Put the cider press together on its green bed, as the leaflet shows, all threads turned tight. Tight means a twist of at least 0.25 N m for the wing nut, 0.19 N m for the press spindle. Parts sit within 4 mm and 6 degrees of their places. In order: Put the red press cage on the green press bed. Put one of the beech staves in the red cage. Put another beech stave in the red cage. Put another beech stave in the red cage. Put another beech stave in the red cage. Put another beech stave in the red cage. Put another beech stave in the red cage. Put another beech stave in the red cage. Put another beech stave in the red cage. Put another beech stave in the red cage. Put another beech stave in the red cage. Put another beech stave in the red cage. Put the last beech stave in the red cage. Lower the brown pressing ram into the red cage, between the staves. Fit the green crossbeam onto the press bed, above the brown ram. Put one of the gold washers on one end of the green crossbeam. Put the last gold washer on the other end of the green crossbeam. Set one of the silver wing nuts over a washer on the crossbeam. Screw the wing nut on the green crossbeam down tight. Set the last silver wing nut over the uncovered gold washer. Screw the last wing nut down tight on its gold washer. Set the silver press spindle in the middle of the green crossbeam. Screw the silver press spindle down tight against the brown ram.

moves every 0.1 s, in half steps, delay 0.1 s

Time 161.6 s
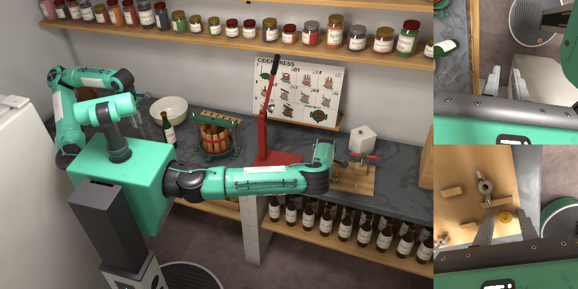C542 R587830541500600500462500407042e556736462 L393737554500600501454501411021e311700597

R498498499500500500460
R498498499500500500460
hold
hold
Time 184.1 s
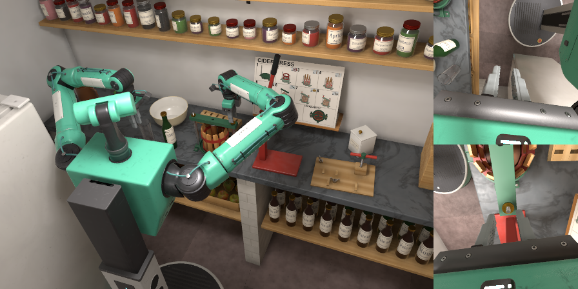C542 R491772598500600501533499594035e538707517 L392737554501600501454501411021e312699597

R539466394505450496500
R555486389502444497500
R569508397500440497500
R582530409497438498500
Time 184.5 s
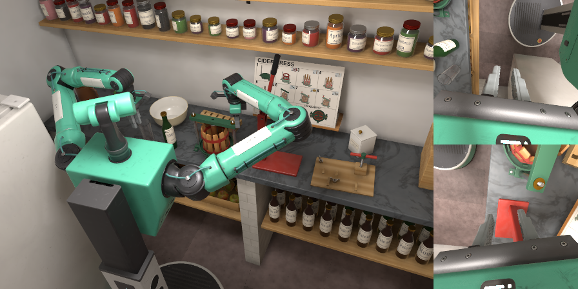C542 R497765580502600505506495600041e547707496 L392737554501600501454501411021e312699597

R590546425495440496500
R595558439494442498500e520550417
R598564454494446498500e514544430
R600568468494448498500e508538450
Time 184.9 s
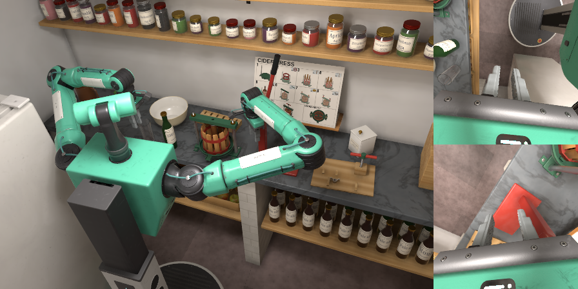C542 R517774561501600504458497591041e554719474 L393737554500600501454501411021e312699597

R600572481494450498500e506532466
R602572492496454499500
R603572501496456499500
R604570509497456500500
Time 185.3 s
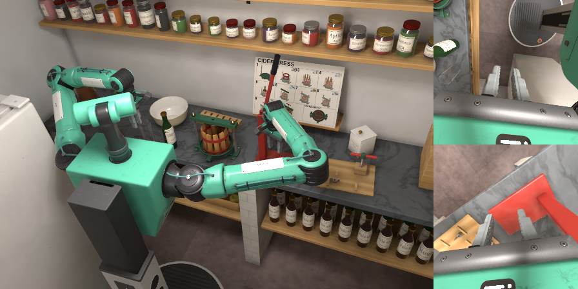C542 R539790557501600500429500570041e556726465 L393737554500600501454501411021e312699597

R602568518497458500500
R602566525500462500500
R601562532500462500500e497506556
R602560538500464500500e495510569
